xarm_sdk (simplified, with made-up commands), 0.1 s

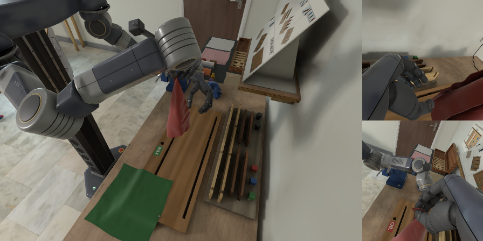R 530 -14 413, -33 19 -93, 8 98 17, 0, tips 15 42 123, 21 57 125, 4 58 125, -13 52 122, -27 54 109. L 595 44 244, -11 -84 -53, -99 14 0, 31, tips 15 -24 124, 21 -70 125, 4 -70 125, -13 -71 121, -27 -73 110. Base. Camera 715 -454 720, -23 64 -74, 94 35 1
right.set_servo_cartesian([530.2, -13.6, 412.6, 169.4, -19.7, 178.7])
right.set_gripper_position(0)
right.move_thumb(15.1, 42.5, 122.6)
right.move_index(21.3, 56.7, 124.9)
right.move_middle(3.6, 57.6, 125.5)
right.move_ring(-12.5, 51.8, 121.7)
right.move_little(-27.1, 53.9, 109.4)
left.set_servo_cartesian([594.5, 43.7, 243.7, -179.7, -57.8, -98.1])
left.set_gripper_position(279)
left.move_thumb(15.0, -23.8, 124.4)
left.move_index(20.9, -70.1, 125.2)
left.move_middle(4.2, -70.4, 125.2)
left.move_ring(-12.6, -70.6, 121.4)
left.move_little(-27.1, -72.9, 109.5)
base.move(0.0, 0.0, 0.0)

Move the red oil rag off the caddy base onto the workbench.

right.set_servo_cartesian([530.7, -13.6, 412.4, 169.4, -19.7, 178.6])
right.move_thumb(16.6, 56.6, 116.4)
right.move_index(20.5, 47.1, 121.2)
right.move_middle(4.0, 53.1, 123.4)
right.move_ring(-12.5, 52.5, 121.7)
right.move_little(-27.0, 53.9, 109.4)
left.set_servo_cartesian([587.8, 32.6, 237.6, -179.9, -57.8, -98.1])
left.set_gripper_position(280)
left.move_thumb(15.3, -24.3, 124.4)
left.move_index(20.8, -69.7, 125.2)
left.move_middle(4.2, -69.9, 125.1)
left.move_ring(-12.6, -70.1, 121.4)
left.move_little(-27.0, -73.0, 109.5)
